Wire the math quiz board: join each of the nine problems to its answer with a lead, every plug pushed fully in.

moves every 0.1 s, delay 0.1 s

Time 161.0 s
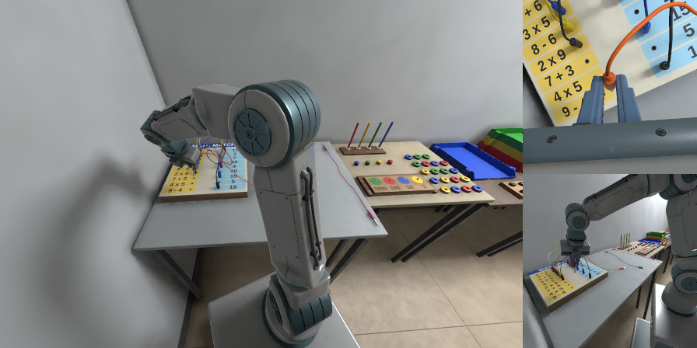C543 R437608377501589545596511475013e507527306 E477543

R477524517517490489500
R482524521511494493500
R490521522
R497516518
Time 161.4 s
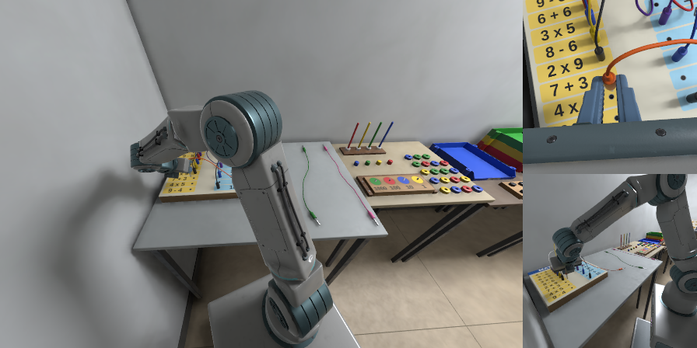C543 R428617384506575565600500491013e495532312 E477543

R499512513
R500506507
hold
R500499500
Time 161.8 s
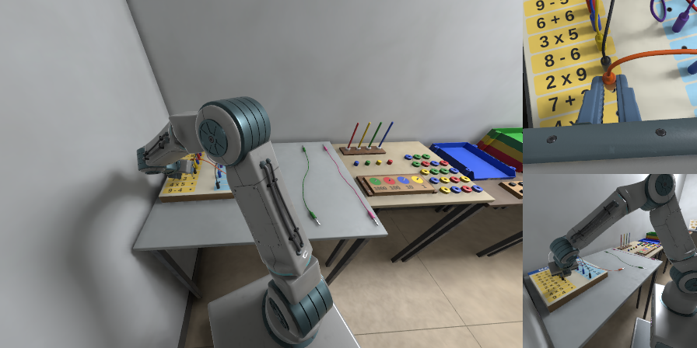C543 R427622390506575566600500491013e492535317 E477543

hold
R500500499
R501502499501500499500
R501504500
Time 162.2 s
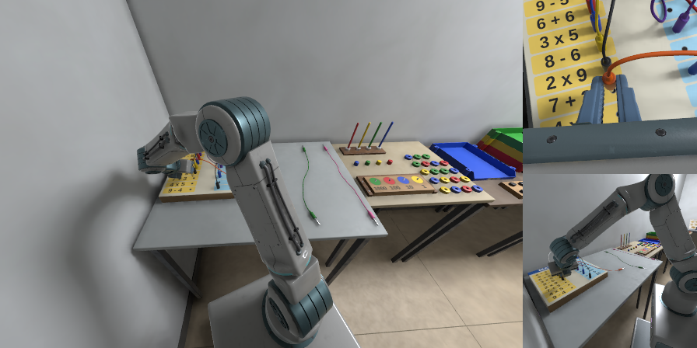C543 R427622390506575566600500491013e492535317 E477543

R500508500
R500511500
R500513499
R500513499
